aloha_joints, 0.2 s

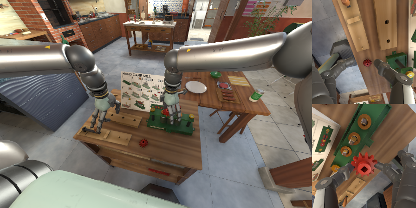R joints 117 2 -116 87 -65 28 -43, 527 36 219, -1 2 -100, -78 -63 -1, 43, tips 0 -31 144, 23 77 145, 0 30 146, -23 78 145. L joints 134 62 -127 128 -80 16 -49, 417 318 235, 1 -1 -100, 94 -35 2, 41, tips 0 31 144, 23 -102 129, 0 -29 146, -23 -102 129. Torso joints 748. Base. Camera 134 20 676, 68 15 -72, 22 -98 0
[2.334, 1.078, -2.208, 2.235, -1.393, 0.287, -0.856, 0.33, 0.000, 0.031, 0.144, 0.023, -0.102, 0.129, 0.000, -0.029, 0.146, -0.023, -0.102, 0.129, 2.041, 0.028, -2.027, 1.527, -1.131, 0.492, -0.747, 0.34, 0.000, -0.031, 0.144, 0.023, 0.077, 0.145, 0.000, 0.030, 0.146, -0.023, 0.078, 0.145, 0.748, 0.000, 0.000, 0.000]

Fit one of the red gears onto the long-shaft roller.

[2.332, 1.077, -2.209, 2.234, -1.392, 0.287, -0.856, 0.33, 0.000, 0.032, 0.144, 0.023, -0.102, 0.130, 0.000, -0.029, 0.146, -0.023, -0.102, 0.130, 2.057, -0.018, -2.076, 1.425, -1.113, 0.560, -0.895, 0.22, 0.000, -0.011, 0.139, 0.023, 0.077, 0.145, 0.000, 0.002, 0.137, -0.023, 0.078, 0.145, 0.748, 0.000, 0.000, 0.000]
